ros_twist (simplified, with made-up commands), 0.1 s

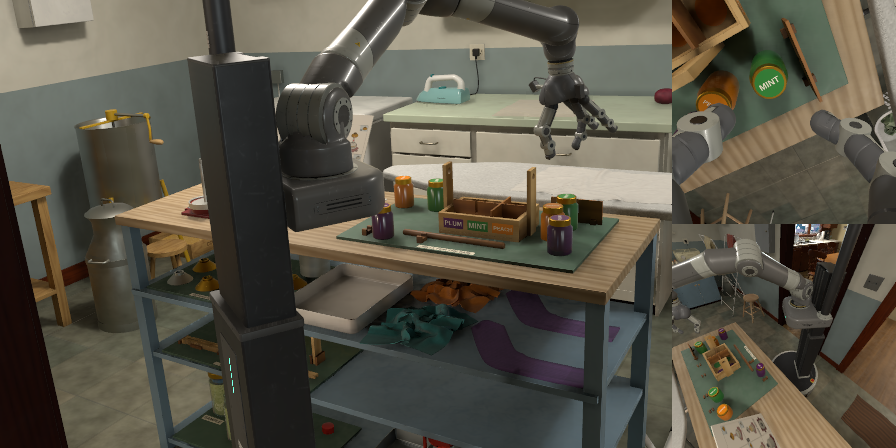R 754 129 221, 10 0 -99, 99 7 10, 59, tips 0 -51 176, 30 125 157, 0 31 178, -30 124 157. Base. Camera -437 -1302 645, 35 88 -31, 92 -40 -8

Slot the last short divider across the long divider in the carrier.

twist: {linear: {x: 0.088, y: -0.038, z: -0.001}, angular: {x: -0.01, y: 0.01, z: 0.57}}
gripper: {position: 0.038}
thumb: {thumb_x: 0.000, thumb_y: 0.037, thumb_z: 0.000}
index: {index_x: 0.000, index_y: 0.000, index_z: 0.000}
middle: {middle_x: 0.000, middle_y: -0.036, middle_z: 0.000}
ring: {ring_x: 0.000, ring_y: 0.000, ring_z: 0.000}
cmd_vel: {linear: {x: 0.000, y: 0.000}, angular: {z: 0.00}}
